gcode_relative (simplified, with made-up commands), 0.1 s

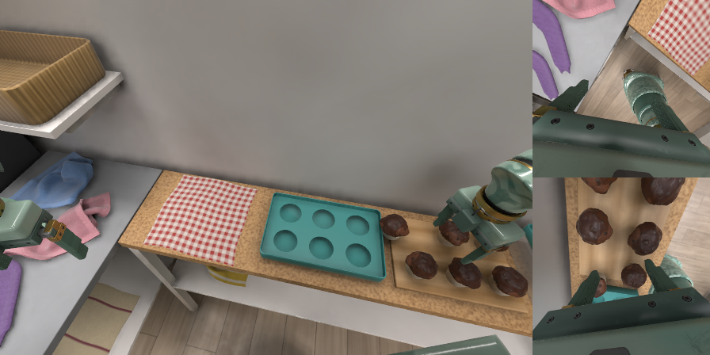R 311 -453 116, 0 0 -100, -100 -7 0, 80. L 342 330 225, 0 0 -100, 0 -100 0, 110. Base. Head -8 50. Camera 125 -11 623, 64 -9 -77, -15 -99 0

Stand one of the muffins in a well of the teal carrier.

T1 G91 G1 X13.6 Y12.0 Z-1.2 A0.2 B0.2 C-3.7 S79.8
